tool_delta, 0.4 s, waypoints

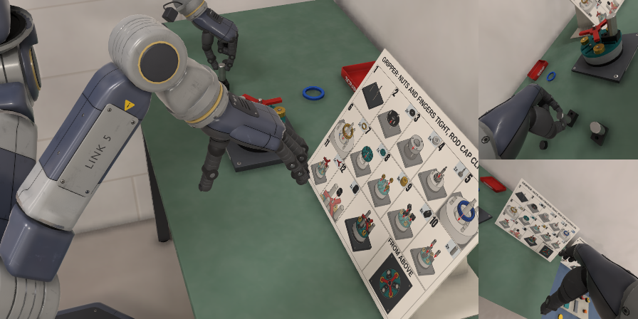R 3 537 620, 0 100 0, 96 0 28, 96, tips 15 -12 123, 21 106 124, 4 106 125, -13 107 122, -28 104 102. L -57 798 1320, 2 100 -1, -98 3 21, 5, tips 15 -31 124, 16 -59 126, 7 -45 63, -10 -43 56, -22 -42 51. Base. Camera 865, -1 64 77, 100 2 0

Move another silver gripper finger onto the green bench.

R500500500500500500500t500500500 L500500509500500500495t500497499i500503499m500500500r500500500l501501501
